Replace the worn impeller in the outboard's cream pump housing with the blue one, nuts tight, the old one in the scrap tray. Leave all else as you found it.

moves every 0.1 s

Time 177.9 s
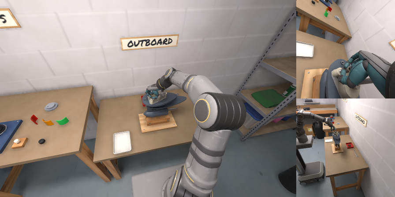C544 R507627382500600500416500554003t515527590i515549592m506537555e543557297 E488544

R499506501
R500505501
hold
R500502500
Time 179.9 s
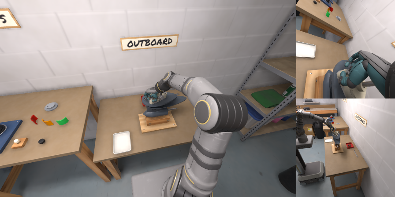C544 R506630378500600500416500554008t514525591i515553592m506537560e543556296 E488544

R524500517t502501499m500500502
R508500528t500500499
R493500527t499500500
R478500505
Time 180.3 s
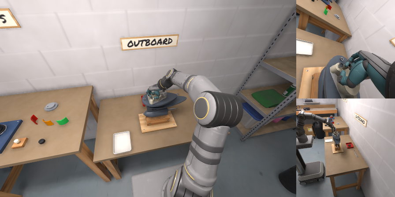C544 R507630386500600500416500554008t515525590i515554592m506537561e544559300 E488544

R476500483
R493499472m500500501
R508499474
R520500495t505503499
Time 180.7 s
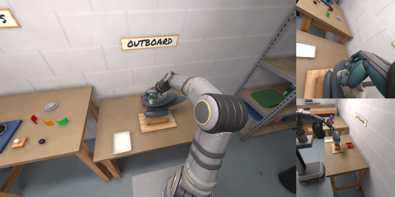C544 R506630379500600500416500554008t514525591i515553592m506537562e543556295 E488544

R524500517t502501500
R508501527t500501500
R493500527t499500500
R478500505
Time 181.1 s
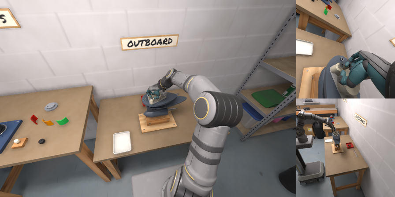C544 R507630386500600500416500554007t515525591i515554592m506537562e544559300 E488544

R476499484
R493499473
R509500474t505502499
R520500494t506504498
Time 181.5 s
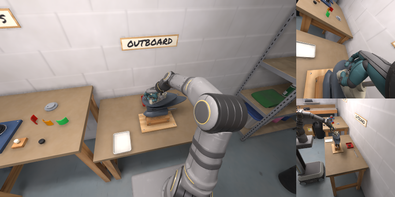C544 R506630379500600500416500554008t514524591i515553592m506537562e543556296 E488544

R524500516t502502499
R508500527t500501500
R493500527
R478500505i499497498
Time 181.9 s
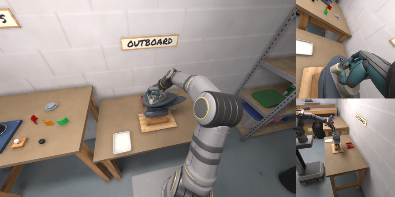C544 R507630386500600500416500554007t515526590i515554592m506537562e544559300 E488544

R476500484i500499499
R493499473
R509500474t505502499
R520500494t506503498
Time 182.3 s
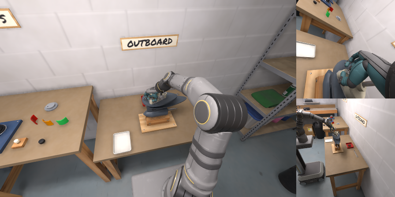C544 R506630379500600500416500554008t514525591i515553591m506537562e543556295 E488544

R524500516t502501499
R507500527
R495500530t499500500i499501501
R485501512
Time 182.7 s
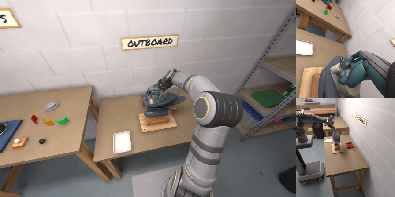C544 R506630385500600500416500554008t515525590i515554592m506537562e544559300 E488544

R477500485i499500500
R492498472
R508499474
R519500494t506502499
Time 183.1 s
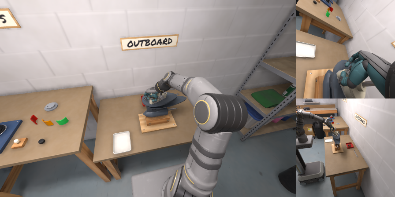C544 R506630379500600500416500554008t514525591i515554592m506537562e543556295 E488544

R524500516t502501500
R508501527
R496500530i500497499
R487500518t499500500i500496499
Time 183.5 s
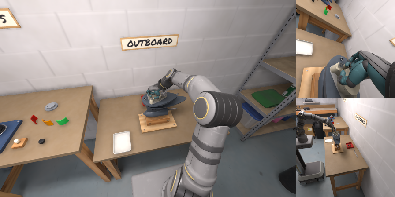C544 R508630386500600500416500554008t515525591i515554592m506537562e544559300 E488544

R489500508i500499500
hold
hold
hold
R492499487
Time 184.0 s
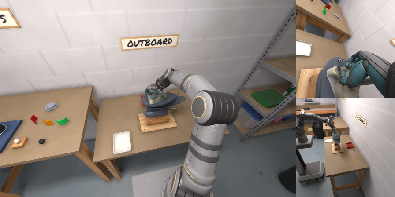C544 R506630387500600500416500554008t514525591i515554592m506537562e544560302 E488544

R487498475
R497498469
R511499472t506500500
R520500489t510501500
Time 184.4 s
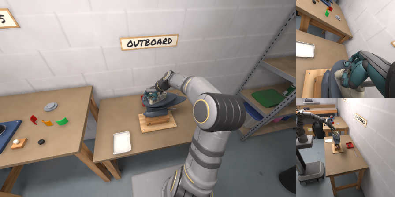C544 R505630379500600500416500554008t511524591i515554592m506537562e542556295 E488544

R523500515t505501500
R507501528t501500500
R494500531
R487500518i498504502
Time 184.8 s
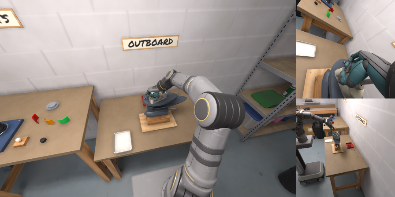C544 R509629385500600501416500554007t515525591i515553591m506537562e545558301 E488544

R480502490
R492499472
R509499472
R519499492t508501499
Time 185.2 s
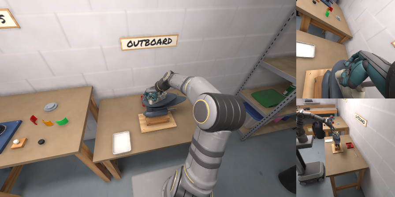C544 R505630379500600500416500554008t513524591i515554592m506537562e542556295 E488544

R523500516t503501499
R507501528t500501500
R495500530i499499500
R482502509t499500500
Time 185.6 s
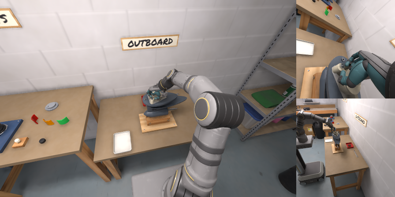C544 R509630385500600500416500554008t515525591i515555592m506537562e544559300 E488544

R476500484
R493499472
R509500474t506502499
R520500494t507503499
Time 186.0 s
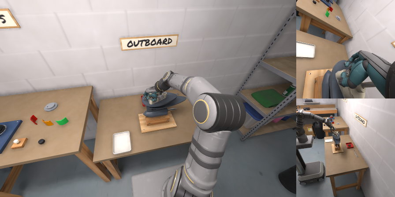C544 R505630379500600500416500554009t513524591i515554592m506537562e542556295 E488544

R524500517t502501500
R507500528
R495499530t499500500i499502501
R487500518
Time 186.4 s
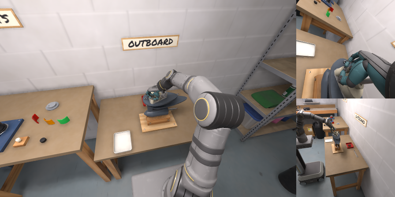C544 R509629385500600501416500554007t515525591i515553591m506537562e545559301 E488544

R480502489
R492498472
R509499472
R519499491t509501499
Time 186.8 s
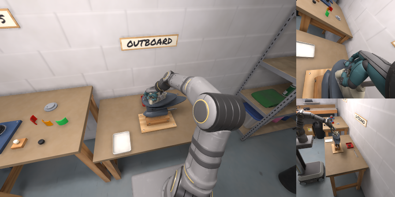C544 R505630379500600500416500554008t512524591i515554592m506537562e542556295 E488544

R523500516t503501499
R507501528
R495500530t499500500
R484502511
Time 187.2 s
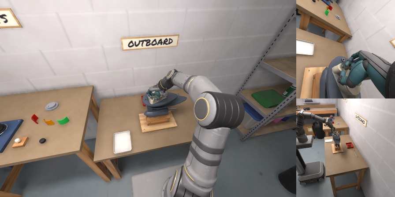C544 R509630385500600500416500554008t515525590i515555592m506537562e544559300 E488544

R477500485500500500500
R492498472i500499500
R509499473t506501500
R519500492t509502499
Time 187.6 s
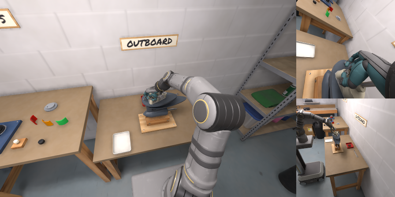C544 R505630379500600500416500554009t513524591i515554592m506537562e542556295 E488544

R524500516t503501500
R508501528
R494500530t499500500
R487500518i498504502
